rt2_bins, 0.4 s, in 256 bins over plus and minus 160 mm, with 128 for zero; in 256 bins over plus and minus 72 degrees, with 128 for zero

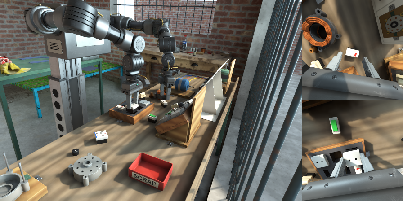R 524 -140 81, 0 0 -100, 0 -100 0, 45. L 591 97 70, 0 0 -100, 79 -61 0, 62. Base. Camera 978 -828 457, -42 82 -39, 88 48 6

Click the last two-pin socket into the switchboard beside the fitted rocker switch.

0 129 128 121 128 128 128 181 128 128 128 128 128 128 112 128 128 128
